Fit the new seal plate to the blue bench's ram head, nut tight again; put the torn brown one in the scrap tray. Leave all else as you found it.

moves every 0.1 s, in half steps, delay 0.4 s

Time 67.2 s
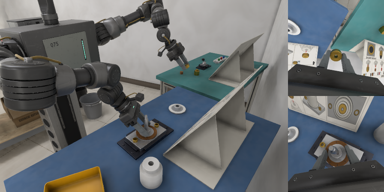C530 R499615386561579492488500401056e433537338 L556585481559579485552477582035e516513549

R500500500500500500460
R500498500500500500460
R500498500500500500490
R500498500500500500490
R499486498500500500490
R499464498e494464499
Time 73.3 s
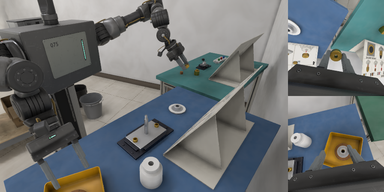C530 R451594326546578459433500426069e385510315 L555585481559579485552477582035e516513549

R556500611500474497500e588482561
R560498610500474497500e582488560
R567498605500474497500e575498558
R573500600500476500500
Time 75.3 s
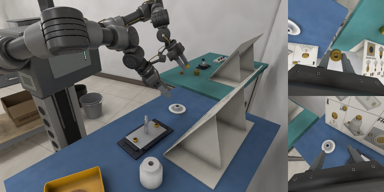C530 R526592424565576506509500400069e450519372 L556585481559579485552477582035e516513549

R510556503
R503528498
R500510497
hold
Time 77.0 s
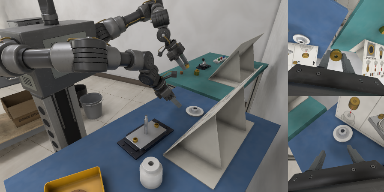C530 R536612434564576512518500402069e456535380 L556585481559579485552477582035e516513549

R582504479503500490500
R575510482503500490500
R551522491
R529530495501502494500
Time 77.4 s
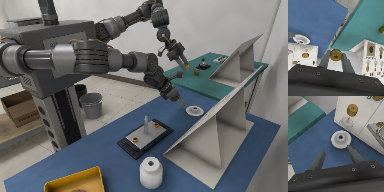C530 R547612431568572513518500402069e456539383 L556585481559579485552477582035e516513549

R513530500
R507526499
R504514502
hold
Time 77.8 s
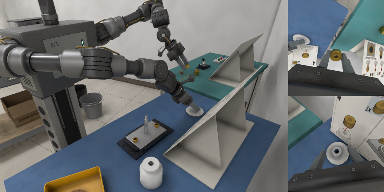C530 R558616428571569513518500402069e458546390 L556585481559579485552477582035e516513549

hold
hold
R499500498500500500460
R499500498500500500460
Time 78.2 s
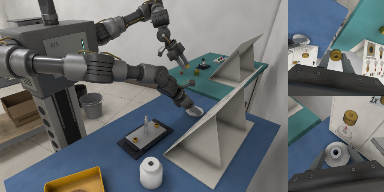C530 R560620428571569513518500402069e458550392 L556585481559579485552477582035e516513549

R500500500500500500460
R500498500500500500460
R500498500500500500460
R499498498500500500462
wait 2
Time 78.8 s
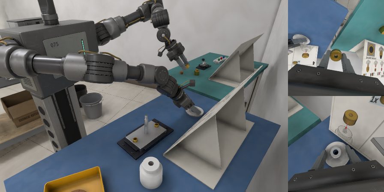C530 R560620428571569513518500402045e458550392 L556585481559579485552477582035e516513549

R500488500
R500468500
R497438500
R493414498
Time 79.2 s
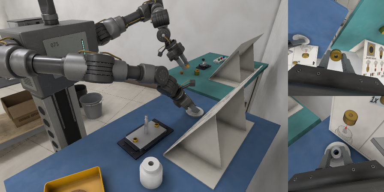C530 R560620428571569513518500402033e458550392 L556585481559579485552477582035e516513549

R484400489500502500500
R471398479500504500500
R453408466500506500500
R436426453500508500500e475440418
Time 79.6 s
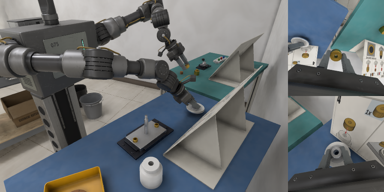C530 R559609428572569513517500402033e458542389 L556585481559579485552477582035e516513549

R420450443500510500500e467452409
R413472436500512500500
R410488433500512503500
R409498434500514503500
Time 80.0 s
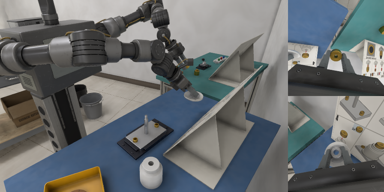C530 R551592422572569510513500401033e454528377 L556585481559579485552477582035e516513549

R407502433500514500500
R407504433500514500500
R407504433501512502500
R406502431500512503500e453480440
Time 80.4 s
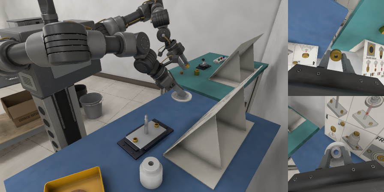C530 R533588410572569504505500400033e446522360 L556585481559579485552477582035e516513549

R409502434498512501500e455478449
R414502438498514501500e457478455
R431504450500512500500e466484466
R448504462500508500500e473486475
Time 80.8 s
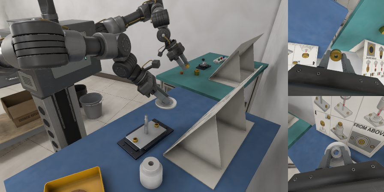C530 R515588397573569498497500400033e437519347 L556585481559579485552477582035e516513549

R469504476
R484502489500502503500
hold
hold
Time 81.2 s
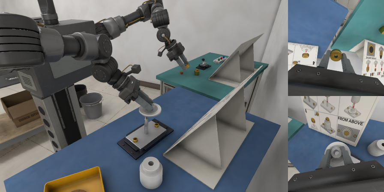C530 R500588387573568492489500401033e429515339 L556585481559579485552477582035e516513549

hold
hold
hold
R500514500
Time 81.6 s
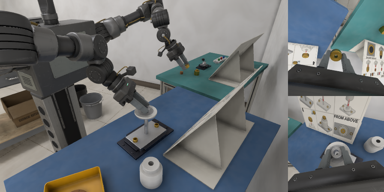C530 R499588386572569491488500401033e429514339 L556585481559579485552477582035e516513549

R500528500
R500536500
R500536500
R500538500
R500540500
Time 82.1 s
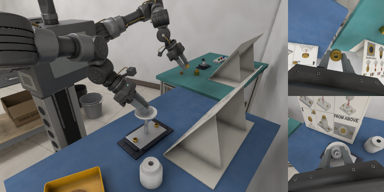C530 R499591386572569491488500401033e429517339 L556585481559579485552477582035e516513549

R499552498
R499562498
R499564498
R499556498e504548495
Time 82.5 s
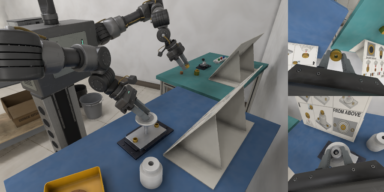C530 R499599386572569492488500401033e431523338 L556585481559579485552477582035e516513549

R499542498e502536496
R499528498500500500500e500522497
R499514498
hold
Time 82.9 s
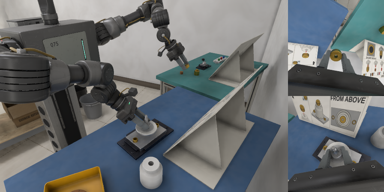C530 R499611386572569492488500401033e432535337 L556585481559579485552477582035e516513549

hold
hold
R500500500500500500533
hold
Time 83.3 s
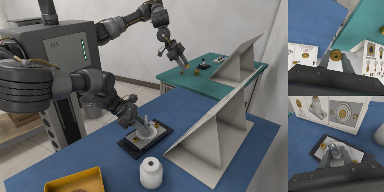C530 R499614386572569492488500401033e432538336 L556585481559579485552477582035e516513549

hold
R500500500
hold
hold
hold
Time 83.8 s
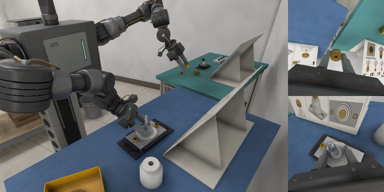C530 R499614386572569492488500401064e432538336 L556585481559579485552477582035e516513549

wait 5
R493476501
R485450504
R478420504
R473402501
R472396481500506503500e474392505
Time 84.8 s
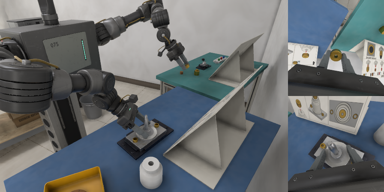C530 R498613386572569492488500401066e432536336 L556585481559579485552477582035e516513549

R476406456501510504500
R487440421502516506500
R496474394502522509500
R503496376502526509500
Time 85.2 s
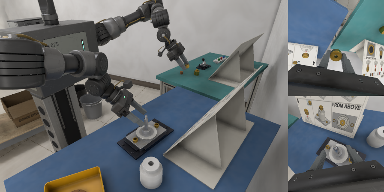C530 R494596385572569491488500401066e429520337 L556585481559579485552477582035e516513549

R506502374502526509500
R506510377502526509500e452512461
R506520387502524509500e464516470
R508548415502516506500e483536478
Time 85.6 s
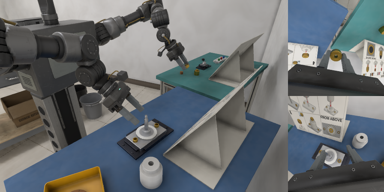C530 R492588367567573483474501403066e417514329 L555585481559579485552477582035e516513549

R512574447501510504500
R510574474
R509552493
R503526500
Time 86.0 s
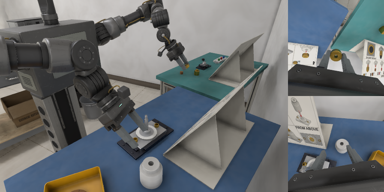C530 R493592345559577474460500408066e410518323 L555585481559579485552477582035e516513549

hold
hold
hold
hold
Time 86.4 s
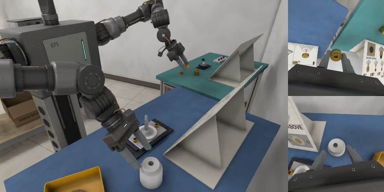C530 R495604341558577473458500409066e412526322 L556585481559580485552477582035e516513549

R509518495500500500538
R521536491
R530556487
R535562483
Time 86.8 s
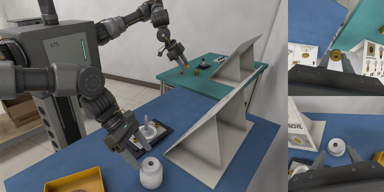C530 R495604341558577473458500409066e412526322 L556585481559579485552477582035e516513549

R527556486
R517540492
R508520497
hold
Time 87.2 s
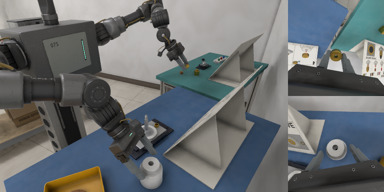C530 R500613339557577473458500409099e415534322 L556585481559579485552477582035e516513549

hold
hold
R500500500502500499460
R500500500502500499460
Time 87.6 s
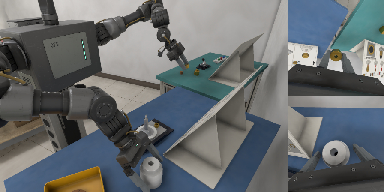C530 R502619338558577473458500409104e416538323 L556585481559579485552477582035e516513549

R498500501500500500460
R498500501500500500460
R500500500499500498460
R500500500500500500490
R500486500500500500490e501486502
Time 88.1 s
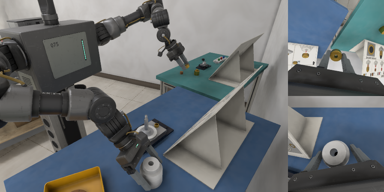C530 R502619338558577473458500409074e416539323 L556585481559579485552477582035e516513549

R500462500500500500490e498470501
R500430503e497450502
R497402510e494434505
R496388528500496500500e495426509
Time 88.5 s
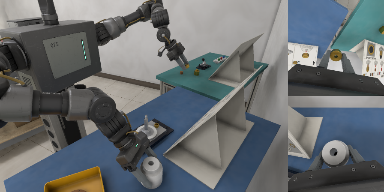C530 R502619338558577473458500409071e416538323 L556585481559579485552477582035e516513549

R497390548500490500500e499428516
R495410572500486500500e508434524
R495432598500482500500
R493458615500478500500
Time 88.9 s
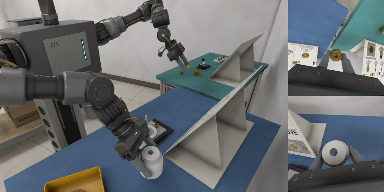C530 R502602340558577474459501409071e415526324 L556585481559579485552477582035e516513549

R492478623500476500500
R490494621500476500500
R492498617500478500500
R492500600500482500500e541486547
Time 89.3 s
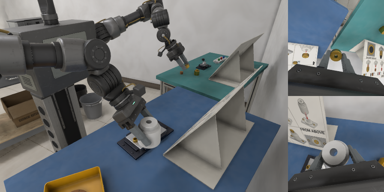C530 R501588357561577481470501405071e418516329 L556585481559579485552477582035e516513549

R494498573500486500500e530490535
R494498545e517492522
R496498518500496500500e507498509
R498500504e502498503
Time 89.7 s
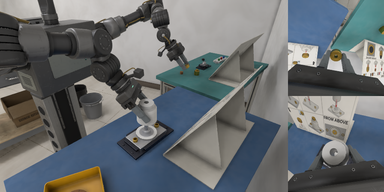C530 R500587380563577490484500401071e427513338 L556585481559579485552477582035e516513549

hold
hold
R498512501
R497526500
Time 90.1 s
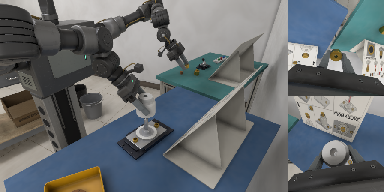C530 R500587386563577492488500401071e429512341 L556585481559579485552477582035e516513549

R499536498
R499534498
R498534501
R498534501
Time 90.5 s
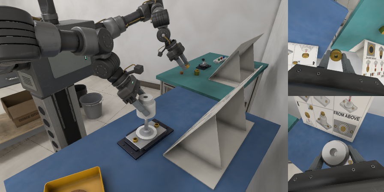C530 R500590386563577492488500401071e430514340 L556585481559579485552477582035e516513549

R498538501
R499542498
R499550498
R497552500e505536496
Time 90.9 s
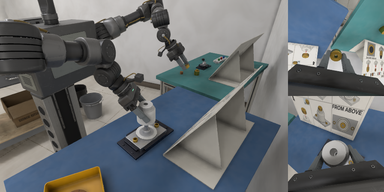C530 R500598386563577492488500401071e432520340 L556585481559579485552477582035e516513549

R498542501
R498526501
R500510500
hold
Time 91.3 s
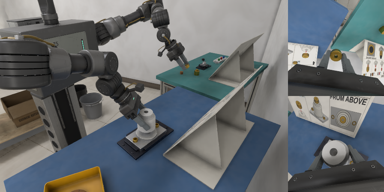C530 R500607386563577492488500401071e433528339 L556585481559579485552477582035e516513549

R497500500
hold
hold
R500502500500500500523
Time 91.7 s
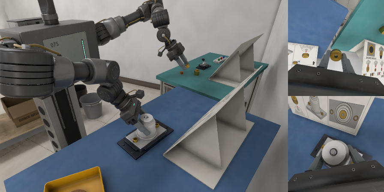C530 R500611386564577492488500401071e434531339 L556585481559579485552477582035e516513549

hold
hold
R500500500
hold
hold
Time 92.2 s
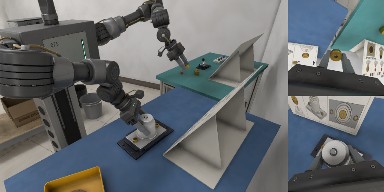C530 R500611386564577493488500401084e433531339 L555585481559579485552477582035e516513549

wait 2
R493476501 L487498480504504502500
R486450501 L473498455506510505500
R476422498 L456498428509518511500
R467406493500502500500 L446496410511522514500
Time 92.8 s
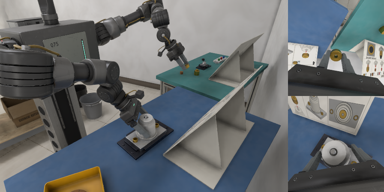C530 R500611386564577493488500401094e433531339 L556585481559579485552477582035e516513549

R457404478500506500500 L440496400512524516500e513460399
R450414455500512503500 L439498395512526516500e507460395
R442442426500520503500 L439496395511526517500e503468396
R439468405500526503500 L436496395512526519500e500476396
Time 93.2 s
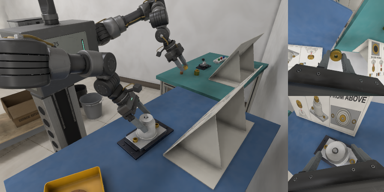C530 R497600386564577493488500401094e430520338 L550585471553583484560476576035e519508536

R439490393501528504500 L437496397513526517500e495480395
R441498391501528504500e425492449 L439498395512526516500e489484395
R441500391502528503500e421484457 L439498395512526516500e485488395
R441500394501528502500e422478464 L439496398512526516500e480492396
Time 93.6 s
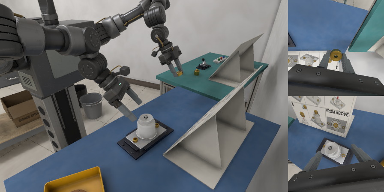C530 R486586376562577486478500402094e418508333 L537584451541590483574478563035e520501515

R443500397500528503500e423488466 L437496399512526516500e475494396
R448500406500526503500e430502468 L437496399511524517500e469498395
R459500428500520503500 L439496398512524516500e463502394
R472500451500514503500 L440494400512526516500e456504395
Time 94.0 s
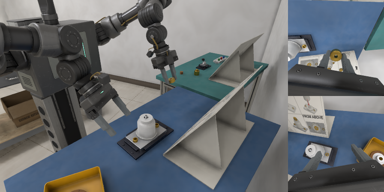C530 R474585354557579476460501408094e403505324 L525584430528595486587481546035e516499494

R486500475 L440494400512526516500e447504392
L441498401511526517500e438508391
L443504407509524515500
L449514418510520513500
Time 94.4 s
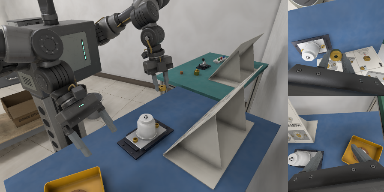C530 R465585338551579468446500416094e391506319 L512583410515598491595488529035e509499472

L468526446506514508500
L485532474
L496522495
L501508502
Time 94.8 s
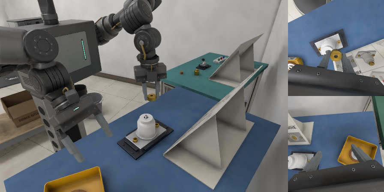C530 R463585336550580467445500417094e390506319 L500584391503600498599498512035e496502452

hold
hold
hold
hold
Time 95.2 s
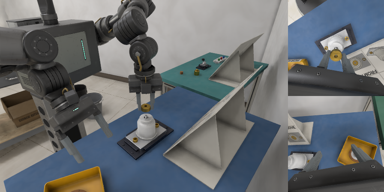C530 R464585336550580467445500417094e390506319 L497589386500600500600500507035e494505447

L500514503
L498526501
L498530501
L499524498
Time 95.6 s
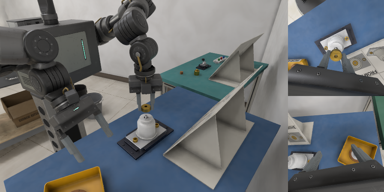C530 R463585336550580467445500417094e390506319 L497589386500600500600500507035e494506447

L500520500
L500514500
hold
hold
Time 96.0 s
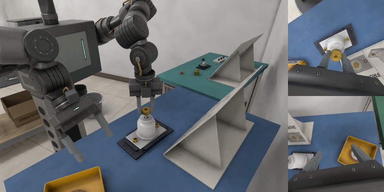C530 R464585336550580467445500417094e390506319 L497593386500600500600500507035e495509447

hold
L500502500500546500500
L500502500500592500500e486476498
L500502500500618500500
